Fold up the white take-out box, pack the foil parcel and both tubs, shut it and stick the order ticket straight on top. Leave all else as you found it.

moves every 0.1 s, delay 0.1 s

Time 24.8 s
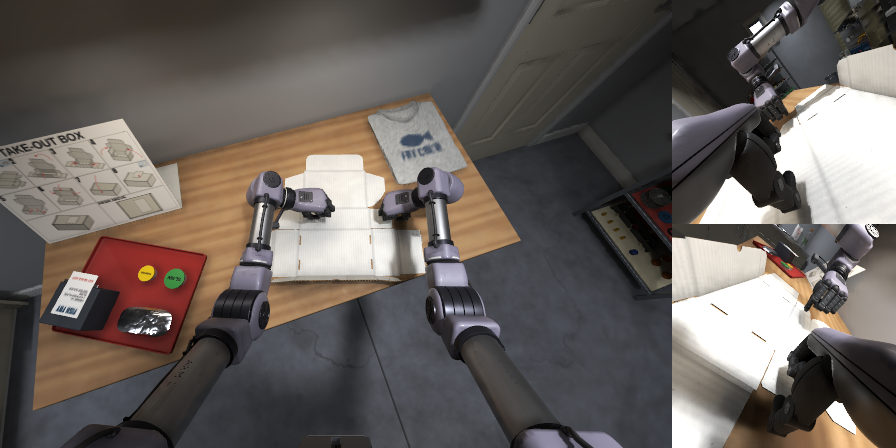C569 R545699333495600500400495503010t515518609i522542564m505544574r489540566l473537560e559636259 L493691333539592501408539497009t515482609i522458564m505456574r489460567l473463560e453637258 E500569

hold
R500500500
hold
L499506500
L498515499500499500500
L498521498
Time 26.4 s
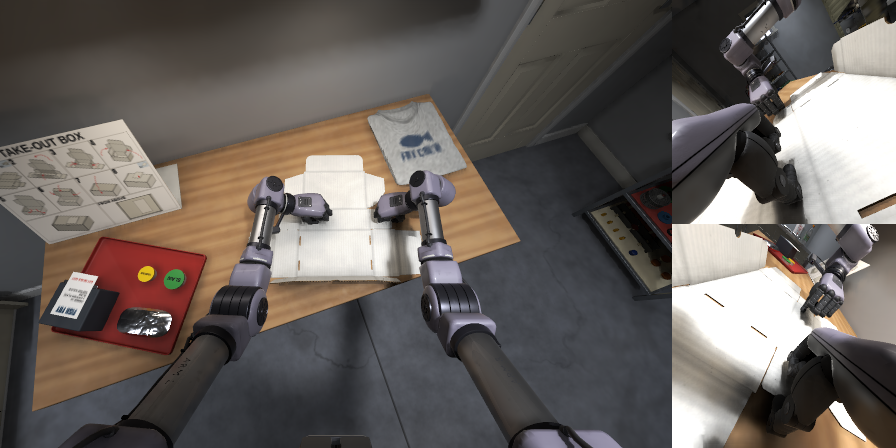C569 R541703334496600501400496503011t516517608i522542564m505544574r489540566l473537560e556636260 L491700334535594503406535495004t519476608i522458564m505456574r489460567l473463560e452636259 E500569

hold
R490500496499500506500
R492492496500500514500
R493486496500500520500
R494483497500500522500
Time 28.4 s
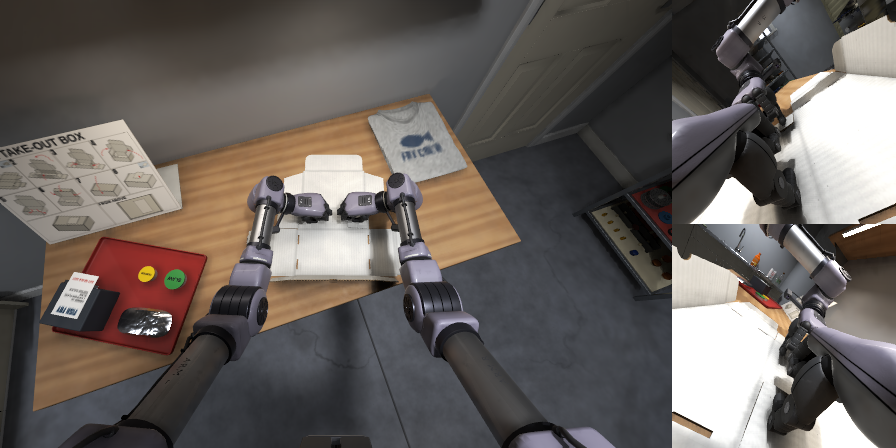C569 R509697333462592501408462502008t516520608i522542564m505544574r489540566l473537560e548635260 L491699334535594503406535496006t517479608i522458564m505456574r489460567l473463560e453636259 E500569

R513462498500500508500
R512462499500500506500
R512462499
R510470498
hold
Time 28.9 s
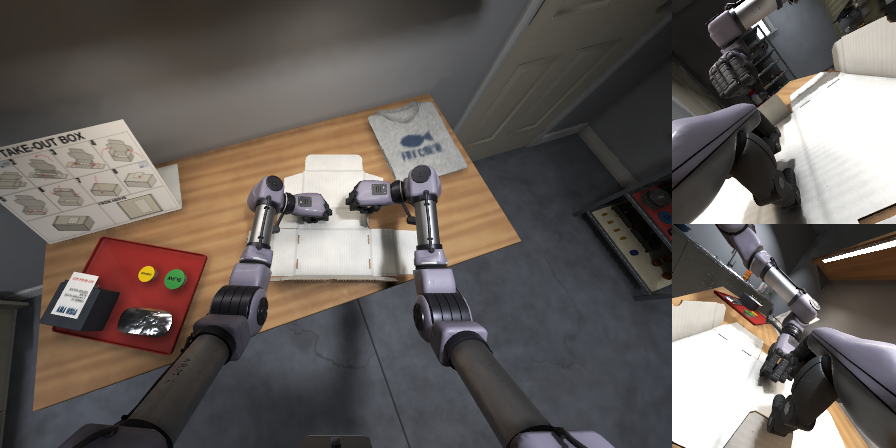C569 R514678333454589502411454502009t515519609i522542564m505544574r489540566l473537560e553638256 L491699334535594503406535496006t517479608i522458564m505456574r489460567l473463560e453636259 E500569

R501497498
hold
hold
hold
R501500498
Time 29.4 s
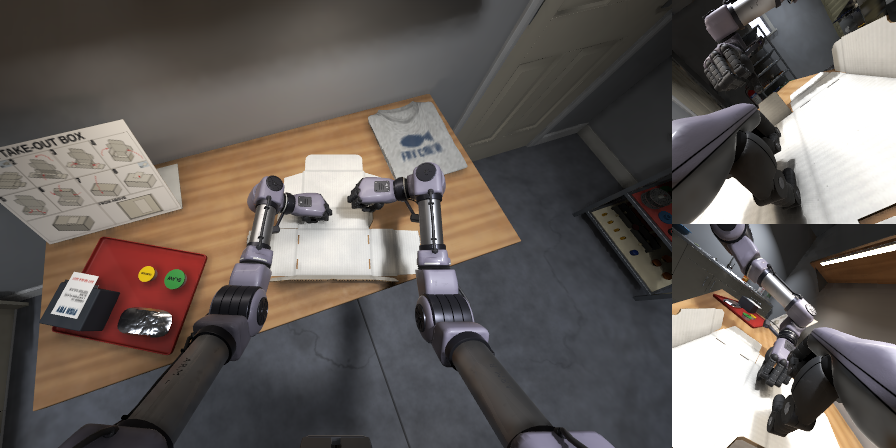C569 R515675333453588501412453502009t515519609i522542564m505544574r489540566l473537560e554639255 L491699334535594503406535496006t517479608i522458564m505456574r489460567l473463560e453636259 E500569

R501500497
hold
R501501498
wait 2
R491519499500501497500 L501502496
R481536499500501495500 L498491499
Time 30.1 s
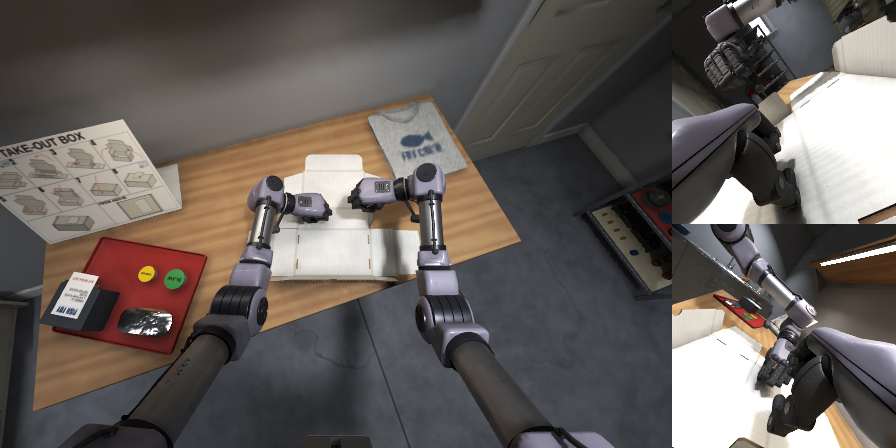C569 R515675333453588501412453502009t515519609i522542564m505544574r489540566l473537560e554639255 L491699334535594503406535496006t517479608i522458564m505456574r489460567l473463560e453636259 E500569

R475545499499501494500 L489483501499501498500
R479542502500500494500 L477480502500500503500
R489537501 L466491500500501507500
R497531499 L457503498499501511500
R503525498 L452508499499501513500
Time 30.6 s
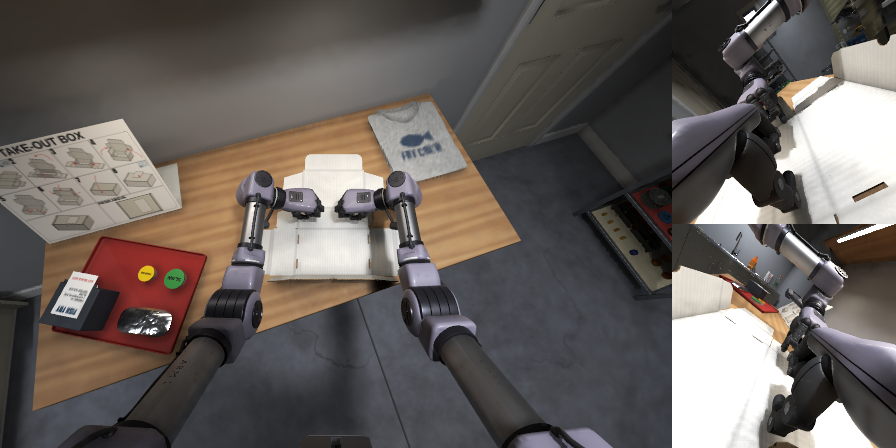C569 R506697333461592501408461503009t515519609i522542564m505544574r489540566l473537560e547634261 L480694334529596501404529497009t515481609i522458564m505456574r489460567l473463560e447637258 E500569

R505516498 L453509500499500513500
R504515496 L451510499499500514500
R502515494500500501500 L456510498499500513500
L473511498500501509500
L491512498
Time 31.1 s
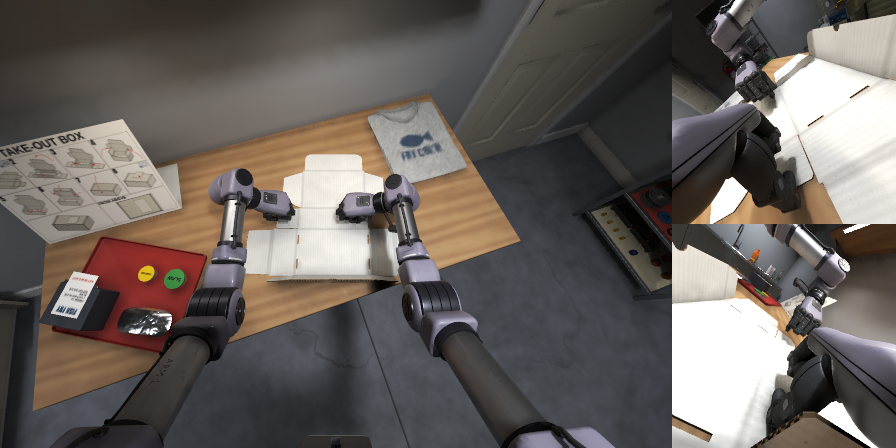C569 R508700334464593503407464504004t519524607i522542564m505544574r489540566l473537560e547635260 L455699334507600500400507496009t515482609i522458564m505456574r489460567l473463560e440636259 E500569

L502514498
L503513499
R500513493 L506508499
L511505499
L516504498
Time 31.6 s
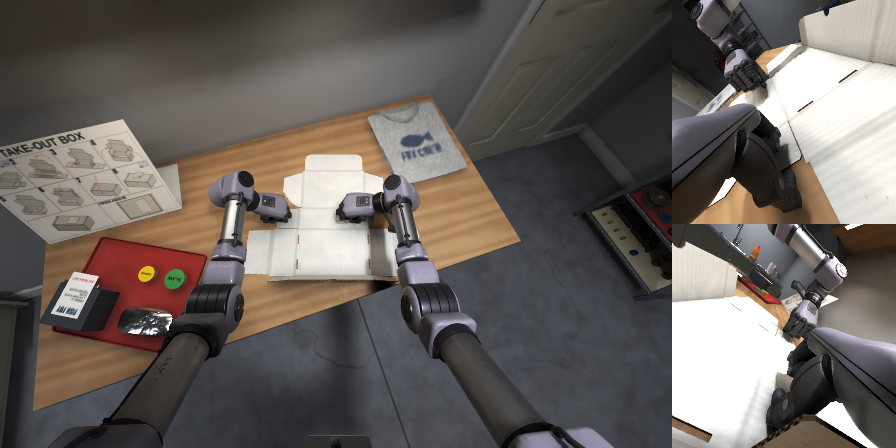C569 R508700334465594503406465504004t519524607i522542564m505544574r489540566l473537560e547635260 L455703334504600501400504497009t516481607i522458564m505456574r489460567l473463560e442636260 E500569

L516504497
L512505496
L510504496499500496500
L509497496500500489500
L508489496500500482500
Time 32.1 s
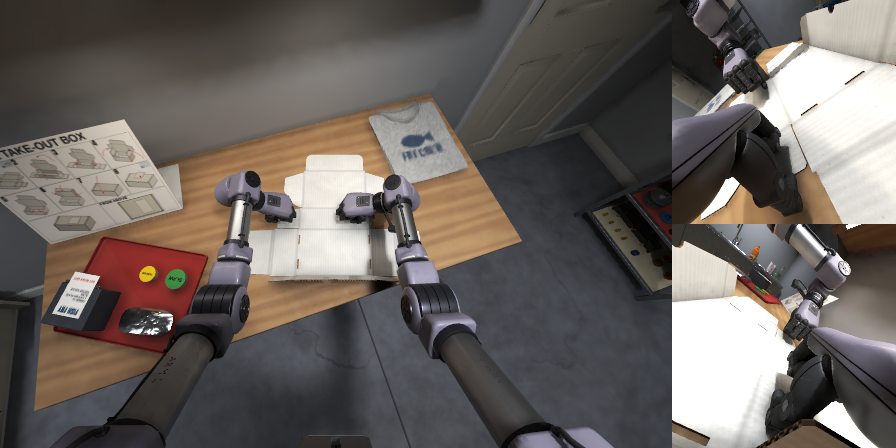C569 R507700334465594503406465505005t519523608i522542564m505544574r489540566l473537560e547635260 L458702334505600500400505497012t516485609i522458564m505456574r489460567l473463560e442636260 E500569

L508484497500500478500
L508482498501500478500
L511483498501500478500
L515482498500500479500
L523479498500500484500
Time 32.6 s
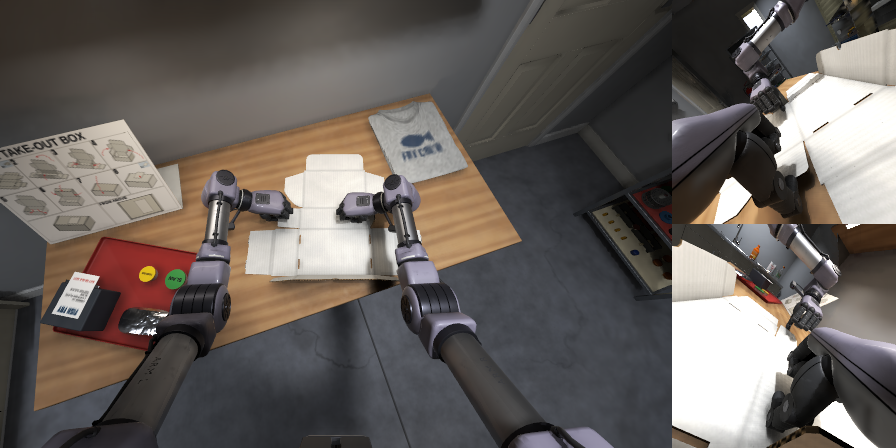C569 R508700334465594503406465504008t517520608i522542564m505544574r489540566l473537560e547635260 L460694334539592502408539497013t515486610i522458564m505456574r489460567l473463560e432634261 E500569

L534480497500501491500
L550488496500501497500
L560501496499500501500
L560521494499500504500
L550528496499500506500
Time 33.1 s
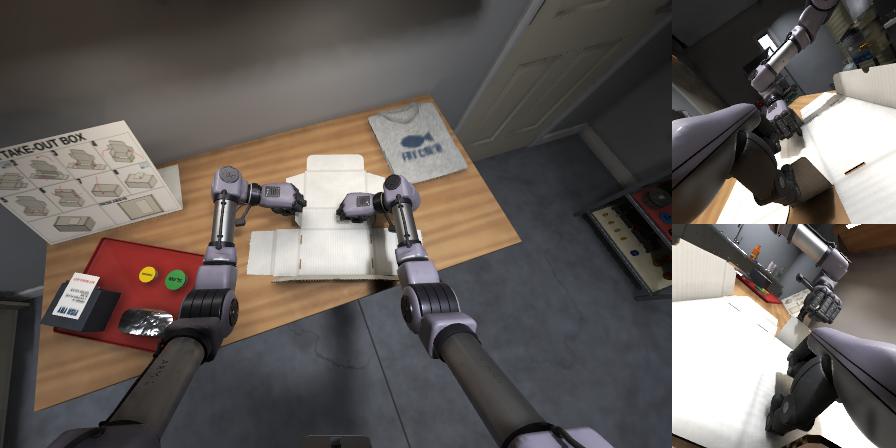C569 R508700334466594503406465504008t517520608i522542564m505544574r489540566l473537560e546635260 L476685334544590502410544497006t517478607i522458564m505456574r489460567l473463560e440637257 E500569

L531529499500500506500
L516529499
L505521498500500502500
L499506498501500500500
L496491496500500497500
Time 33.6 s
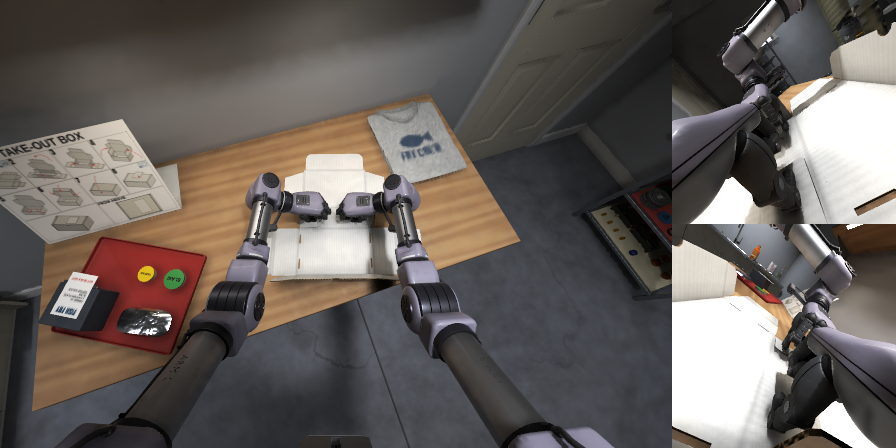C569 R508700334465594503406465504008t517520608i522542564m505544574r489540566l473537560e547635260 L490698334537593501407537497007t517480607i522458564m505456574r489460567l473463560e451635261 E500569

L491475496500500494500
L487464499500500492500
L487462498500500492500
L488462498
L489464498500500498500
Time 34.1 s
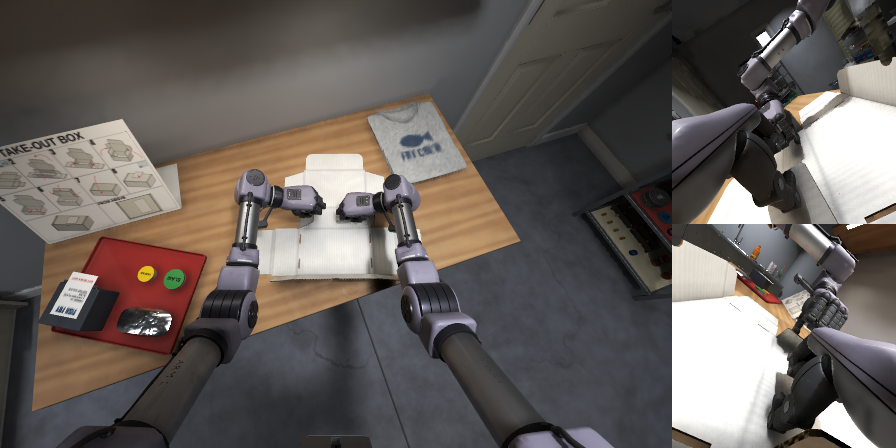C569 R508700334465594503406465504007t517521608i522542564m505544574r489540566l473537560e546635260 L486683334546589502411546497009t516482609i522458564m505456574r489460567l473463560e446639256 E500569

L493477498
hold
hold
hold
L499500499
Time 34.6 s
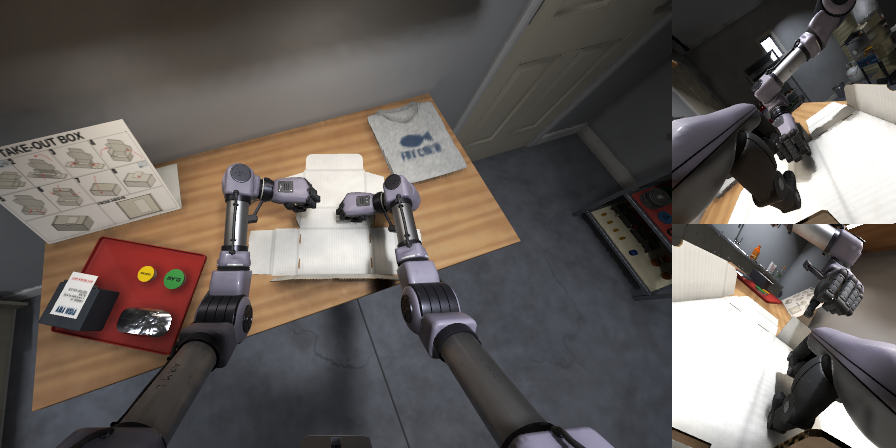C569 R508700334465594503406465504007t517521608i522542564m505544574r489540566l473537560e546635260 L484675334547588502412547497009t516482609i522458564m505456574r489460567l473463560e444639255 E500569

hold
L498500498
hold
hold
hold
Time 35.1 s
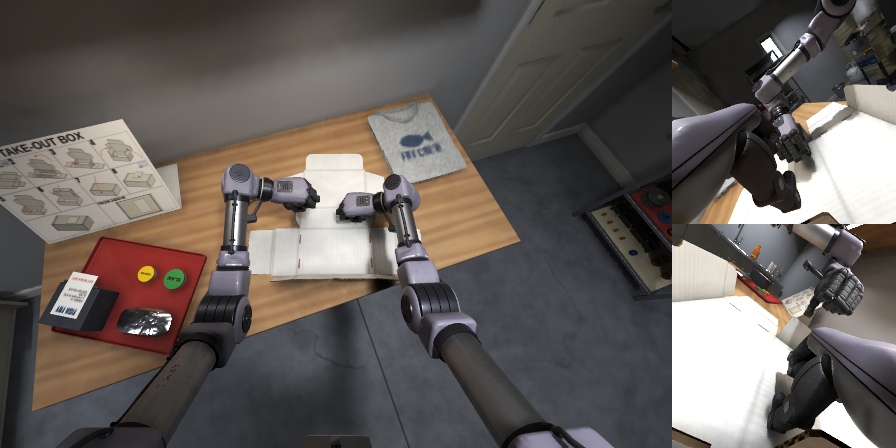C569 R508700334465594503406465504007t517521608i522542564m505544574r489540566l473537560e546635260 L484675334547588502412547497009t516482609i522458564m505456574r489460567l473463560e444639255 E500569

R500500495 L493501476500501499500
R501488495 L486500454500501497500
R501480485 L483501441499501496500
R500480473500500503500 L485499444500502496500
R497488459500501502500 L484499443500503496500
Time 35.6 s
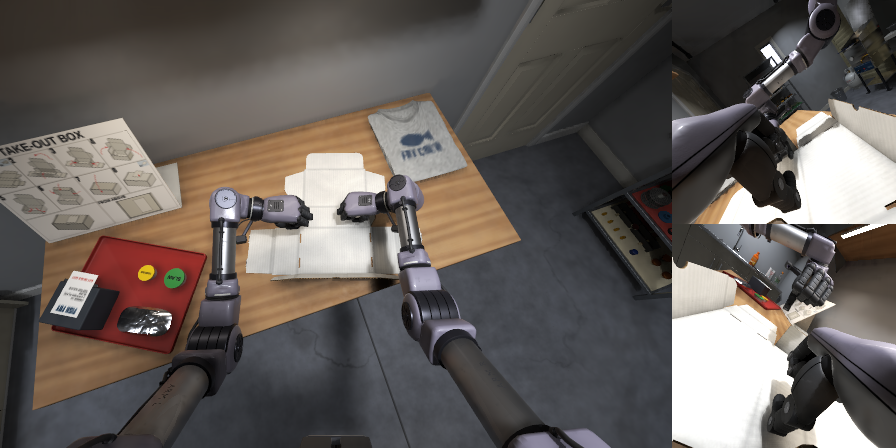C569 R508693329462593502408462504009t515519609i522542564m505544574r489540566l473537560e546640252 L478674313551586501414551499009t516482609i522458564m505456574r489460567l473463560e436648235 E500569

R496498449 L483500443499502496500
R497503450499501501500 L483500444499502496500
R497506457499501501500 L484500444499502496500
R498516473 L484500444500502496500
R499524488 L485502448500502496500
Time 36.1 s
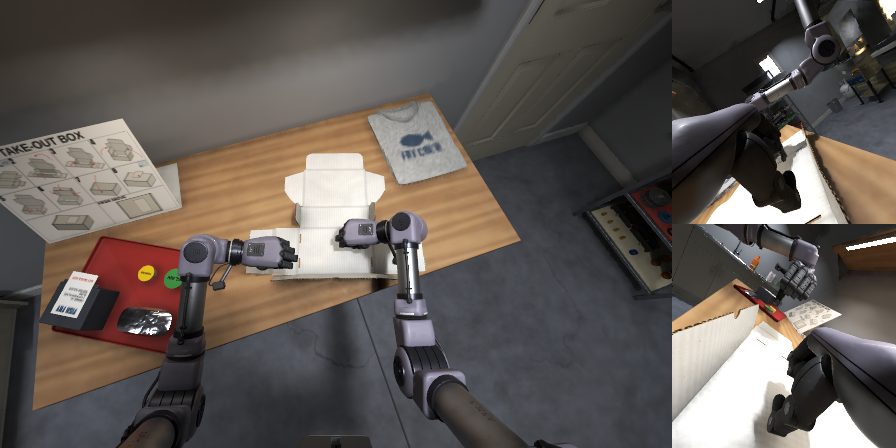C569 R507695307461592502408461506009t515519609i522542564m505544574r489540566l473537560e543649229 L469674284555583500417555501009t516482609i522458564m505456574r489460567l473463560e418649208 E500569

R500523496500500500500 L491513469
R501518495 L496526488
R501516494 L500534500
L498533503
R498515494 L494521515499501500500
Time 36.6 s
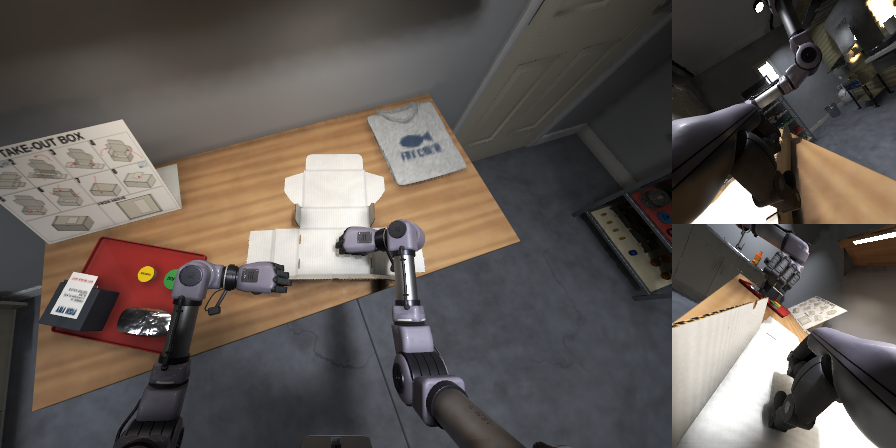C569 R507700306464593504407464506005t516523608i522542564m505544574r489540566l473537560e542650228 L467685276558582499418558502009t516482609i522458564m505456574r489460567l473463560e415648201 E500569

L492508529500502501500
L498501538500505501500
L509500536500508501500
R498514495 L521499530500510500500
L530499522500510500500
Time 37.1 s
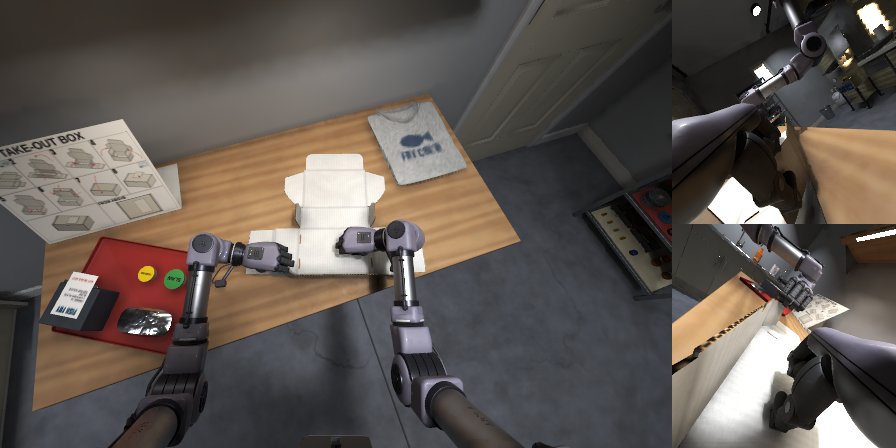C569 R507700306465594504406465506006t515522608i522542564m505544574r489540566l473537560e542650227 L469688293557582493419558511010t516482609i522458564m505456574r489460567l473463560e426650224 E500569

L537500510500510501500
L540500499500511501500
L536500486500510501500
L531500477500509500500
L523501471500506500500
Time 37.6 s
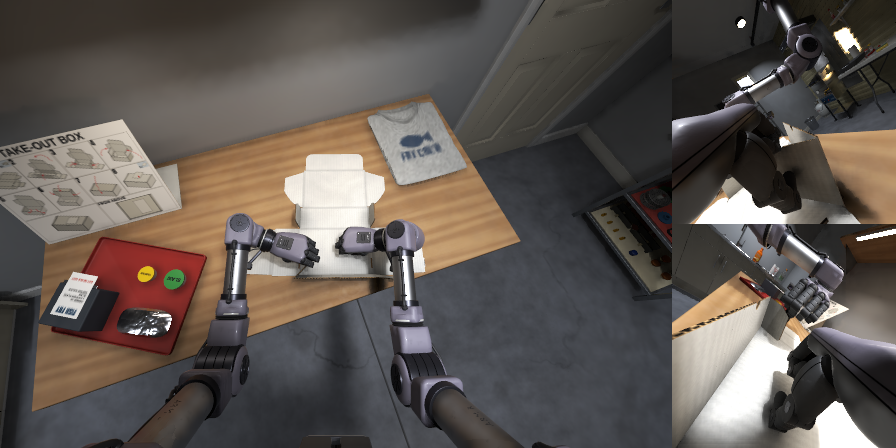C569 R507700306465594504406465506006t516522608i522542564m505544574r489540566l473537560e542650227 L486688293555582484422557524010t515482609i522458564m505456574r489460567l473463560e442650231 E500569

L514501473500503500500
L506500482
L501498495
L495490509
L490480520499499500500
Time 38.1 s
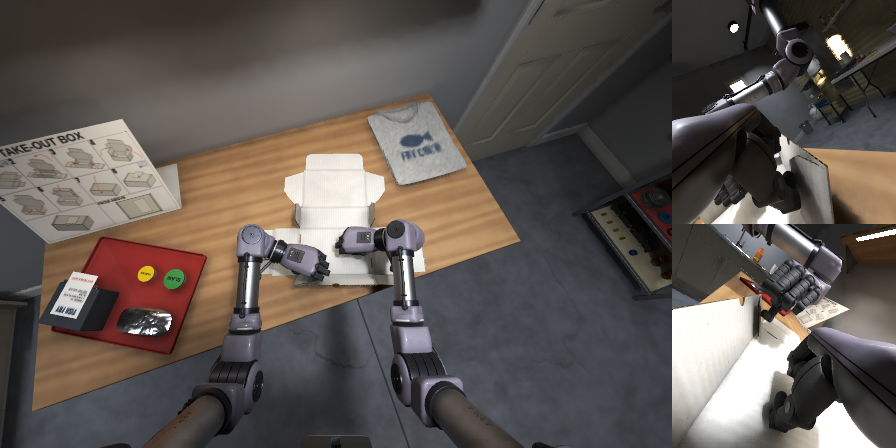C569 R507700306465594504406465506005t515523608i522542564m505544574r489540566l473537560e542650227 L491687285554582482423557527009t515482609i522458564m505456574r489460567l473463560e449651224 E500569

L485470523499497500500
L483467519500495500500
L488477510
L495492502
hold
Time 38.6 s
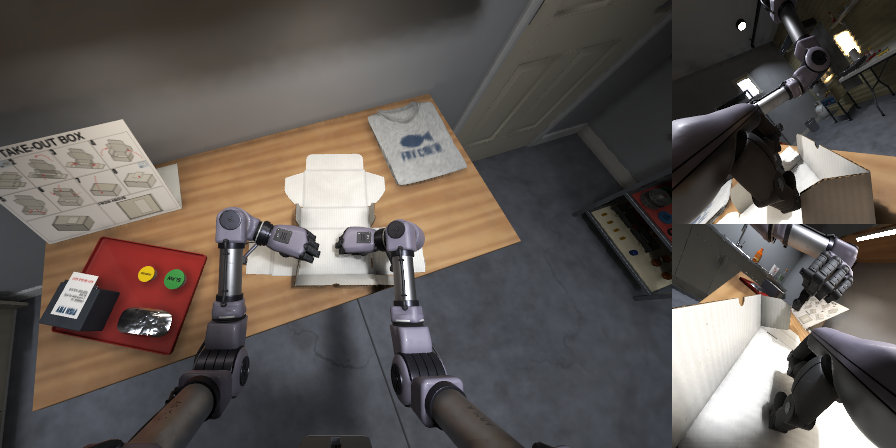C569 R507700306465594504406465506006t515522608i522542564m505544574r489540566l473537560e542650227 L485674294555582484421557524009t515482609i522458564m505456574r489460567l473463560e442650231 E500569

hold
hold
hold
hold
L500501498
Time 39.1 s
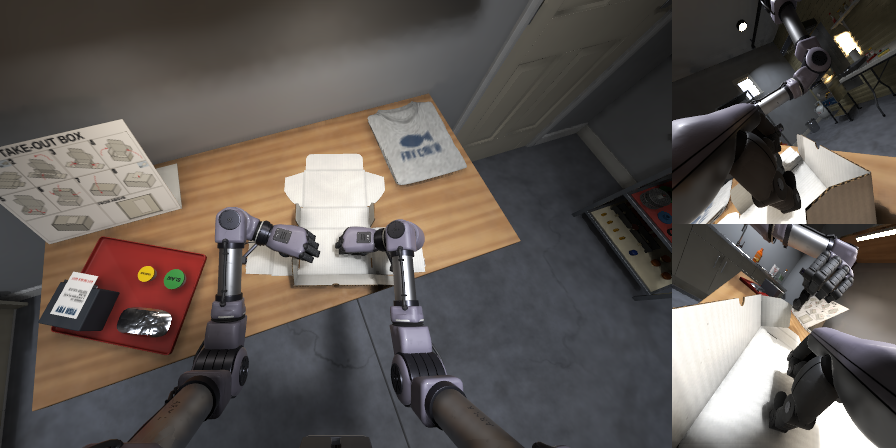C569 R507700306465594504406465506006t515522608i522542564m505544574r489540566l473537560e542650227 L485674294555582484421557523009t515482609i522458564m505456574r489460567l473463560e442650231 E500569

hold
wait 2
L481495504500497506500
L463492510501494511500
L453496513502492514500
L454505512502493515500
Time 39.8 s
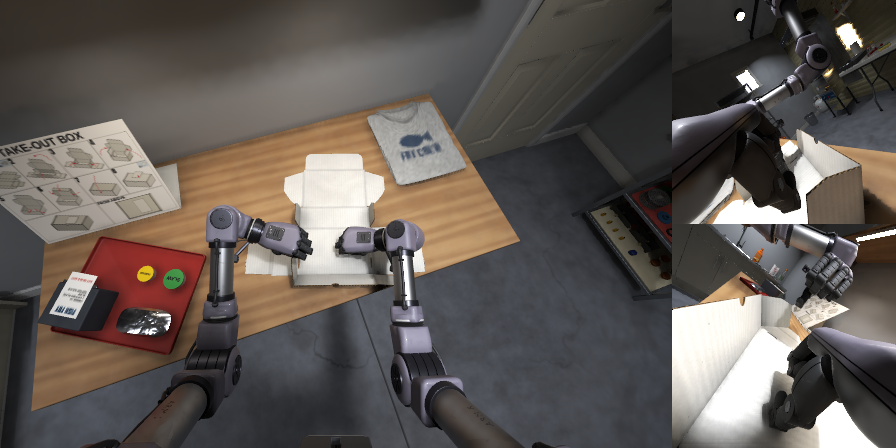C569 R507700306465594504406465506005t515523608i522542564m505544574r489540566l473537560e542650227 L477673296549586487416551520009t515482609i522458564m505456574r489460567l473463560e436650231 E500569

L455513511502493515500
L455517512502493514500
L457522511502493514500
L458525511502493514500
L461529510502494513500
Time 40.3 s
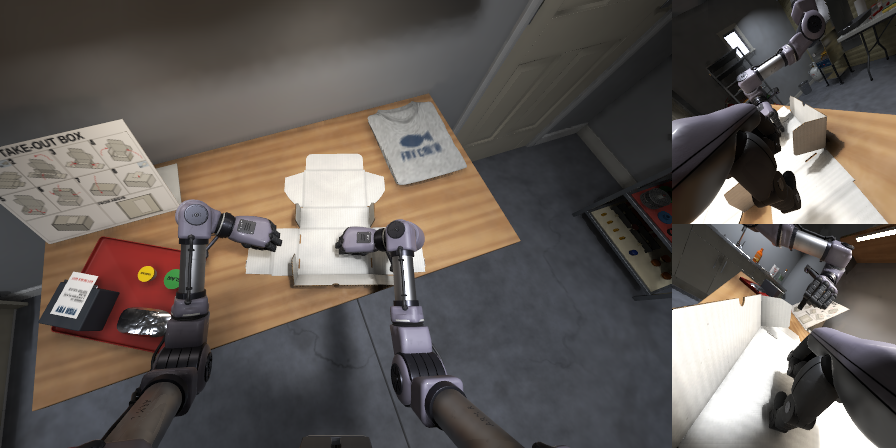C569 R507700306465594504407465506006t515522608i522542564m505544574r489540566l473537560e542650227 L451681304525597496404525509009t515482609i522458564m505456574r489460567l473463560e422646232 E500569

L463531510502494512500
L466536509502494511500
L471537507501495510500
L484529503501497507500
L495519500
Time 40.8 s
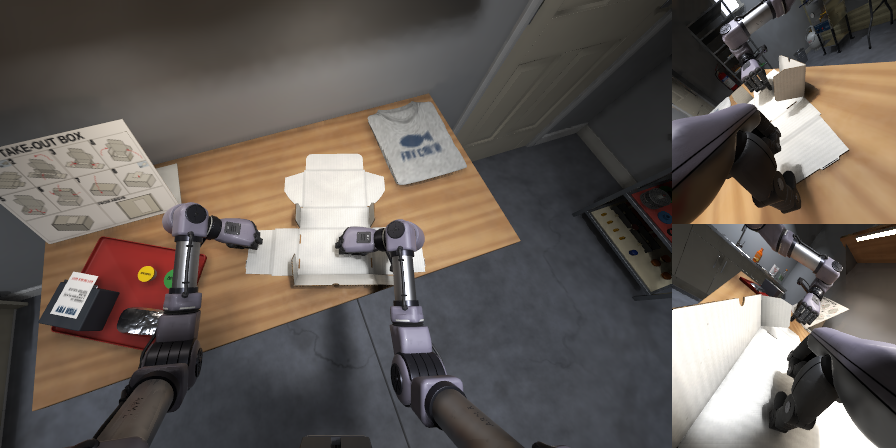C569 R507700306465594504406465506006t515522608i522542564m505544574r489540566l473537560e542650227 L434697310508600499400508500009t515482609i522458564m505456574r489460567l473463560e419645235 E500569

L502515498
L504513498
L512508499
L522503498500500498500
L525491497500500491500
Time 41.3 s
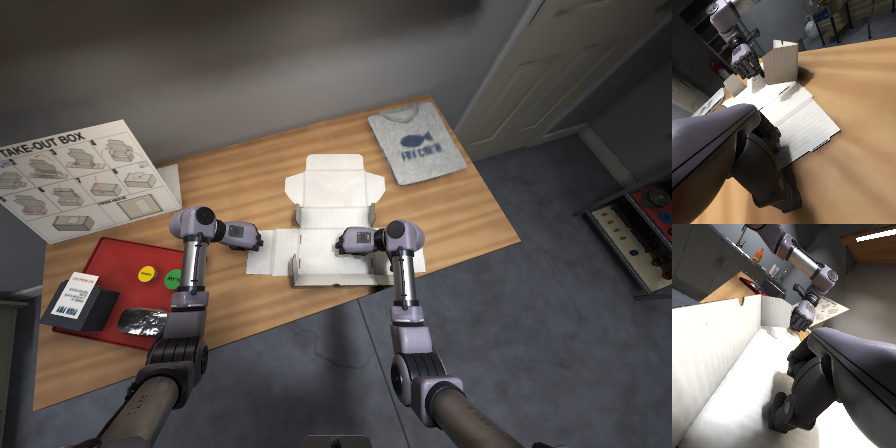C569 R507700306465594504406465506007t515521608i522542564m505544574r489540566l473537560e542650227 L434703310504600500400504499009t516482607i522458564m505456574r489460567l473463560e423646235 E500569

L520478497500500484500
L519470497500501480500
L519468498500501479500
L507475498499500484500
L493483498499500490500
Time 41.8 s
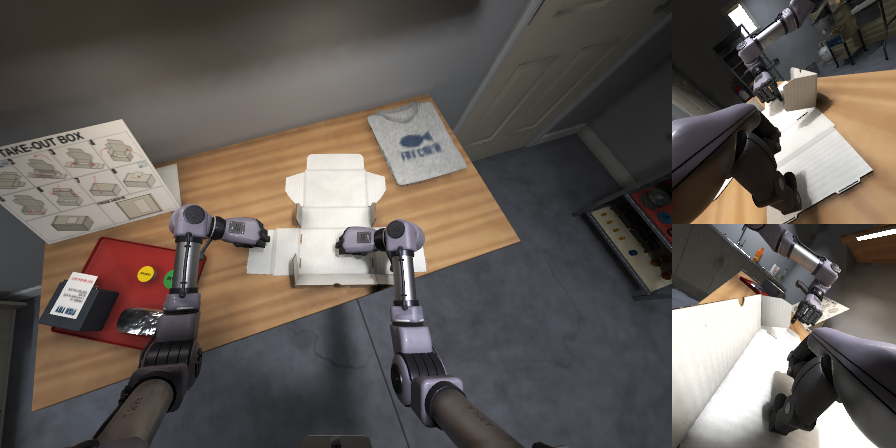C569 R507700306466594504406465506007t514521608i522542564m505544574r489540566l473537560e541650227 L445690310530595501405530500010t516482609i522458564m505456574r489460567l473463560e416644234 E500569

L480501498500500501500
L471519498500500512500
L475532498499500518500
L485534498499500518500
L494522498500500512500
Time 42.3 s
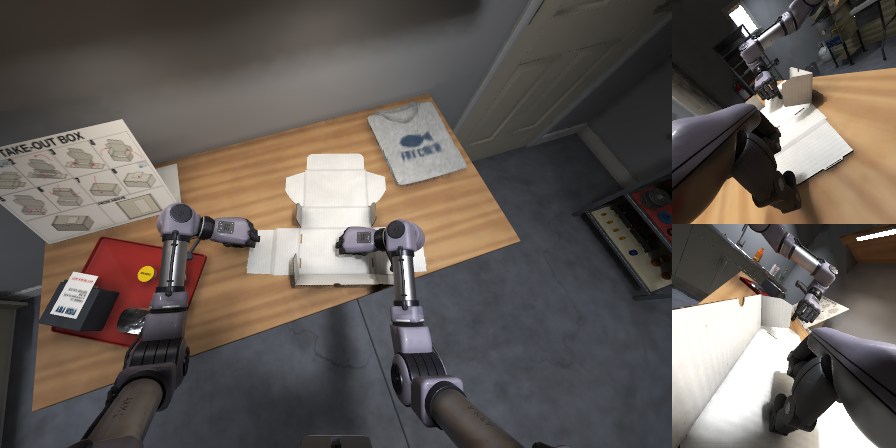C569 R507700306466594504406465506008t514520608i522542564m505544574r489540566l473537560e542650227 L434697310518598500402518499009t516482609i522458564m505456574r489460567l473463560e417644235 E500569

L498508498
hold
hold
L503507499500500504500
L508512500500500506500
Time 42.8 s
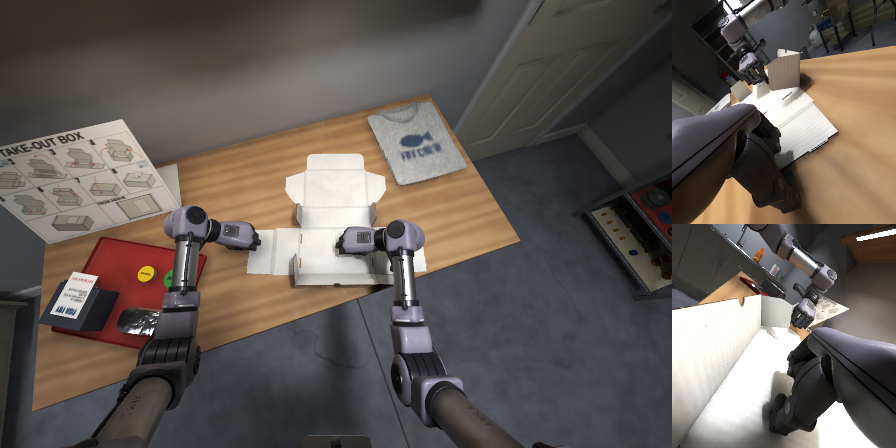C569 R507700306466594504406465506008t514520608i522542564m505544574r489540566l473537560e542650227 L433701310510599500401510499009t516482609i522458564m505456574r489460567l473463560e420645235 E500569

L517510500
L523504498
L522492496499500492500
L520479496499500484500
L520469497500500479500
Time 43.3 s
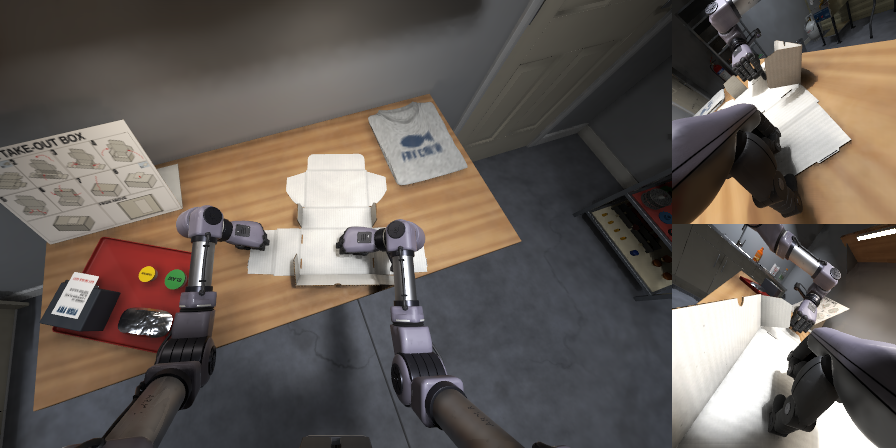C569 R507700306466594504406466506009t515519608i522542564m505544574r489540566l473537560e542650227 L440700311510599500401510499016t515489612i522458564m505456574r489460567l473463560e423646235 E500569

L520468498500501479500
L516475497500501481500
L509486497500500486500
L492506496499500498500
L477524497499500510500
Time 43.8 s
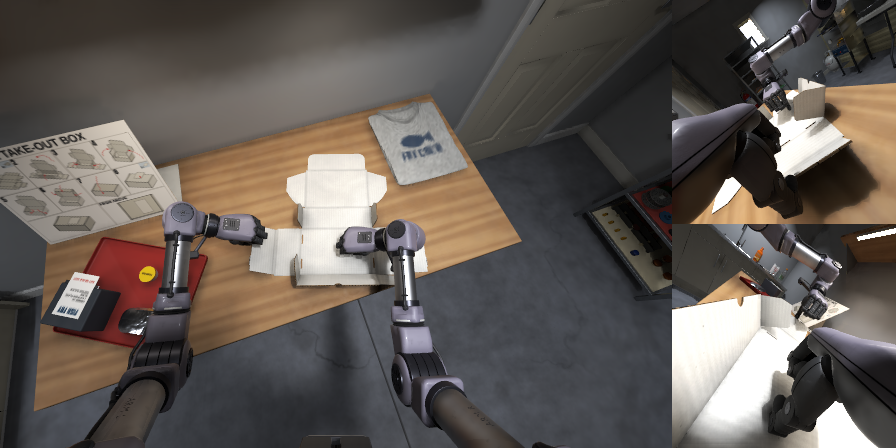C569 R507700306466594504406466506009t515519608i522542564m505544574r489540566l473537560e542650227 L443687311533594501406533499012t515485609i522458564m505456574r489460567l473463560e415644234 E500569

L477534498499500517500
L484534498500500518500
L494522498500501512500
hold
L498500499500500502500
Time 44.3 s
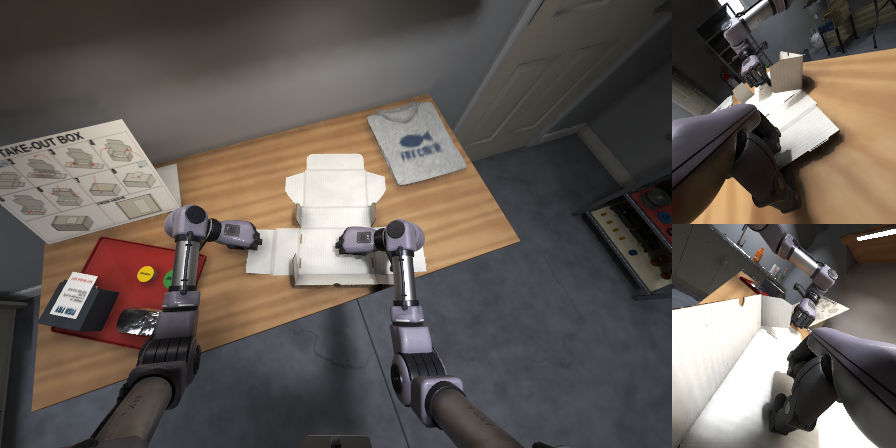C569 R507700306466594504406465506008t514520608i522542564m505544574r489540566l473537560e541650227 L434701310512599500401512499009t515482609i522458564m505456574r489460567l473463560e419645235 E500569

hold
hold
L501507499500500503500
L504513499500500505500
L514511498500500504500
